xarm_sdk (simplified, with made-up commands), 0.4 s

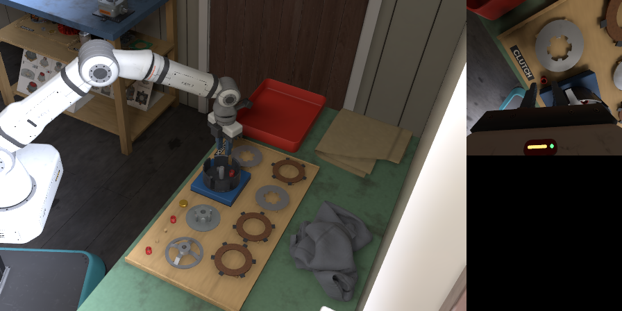R 698 176 68, 0 1 -100, 69 -72 0, 30. Base. Camera 683 -1056 1188, 3 73 -68, 100 1 5
arm.set_servo_cartesian([698.2, 176.3, 67.6, -179.7, -0.5, 43.7])
arm.set_gripper_position(232)
base.move(0.0, 0.0, 0.0)

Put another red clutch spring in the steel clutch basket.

arm.set_servo_cartesian([697.7, 176.1, 37.8, -179.7, -0.5, 43.7])
